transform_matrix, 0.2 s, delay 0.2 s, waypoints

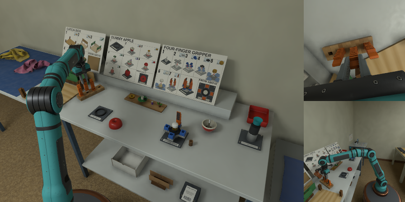R -107 803 120, 0 0 -100, -61 -79 0, 21. Base. Camera 563 -353 891, -13 78 -61, 99 15 -3
matrix: 0.793 -0.609 0.001 -0.107 -0.609 -0.793 -0.003 0.803 0.002 0.002 -1.000 0.120; gripper: 0.021
base: 0.000 0.000 0.000

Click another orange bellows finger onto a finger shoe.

matrix: 0.793 -0.609 0.001 -0.102 -0.609 -0.793 -0.001 0.800 0.001 0.000 -1.000 0.132; gripper: 0.000
base: 0.001 0.000 0.000
